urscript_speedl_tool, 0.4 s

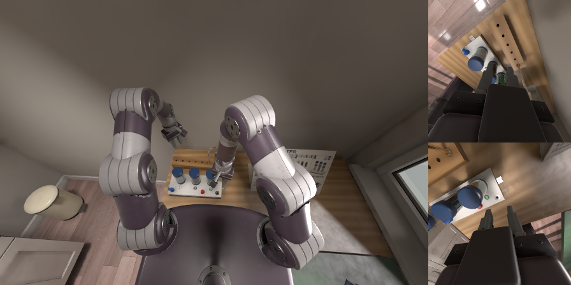R 40 725 301, 0 100 1, 95 0 -32, 34. L -199 663 476, 6 100 -7, 71 0 70, 30. Base. Camera 937, 0 81 59, 100 0 0

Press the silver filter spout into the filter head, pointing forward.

speedl(in_tool([0.109, 0.215, -0.054, 0.01, 0.00, -0.01]), a=5) # right
rq_move(164) # right
speedl(in_tool([-0.125, 0.124, -0.030, -0.10, -0.09, -0.70]), a=5) # left
rq_move(173) # left
set_base([0.000, 0.000, 0.000])
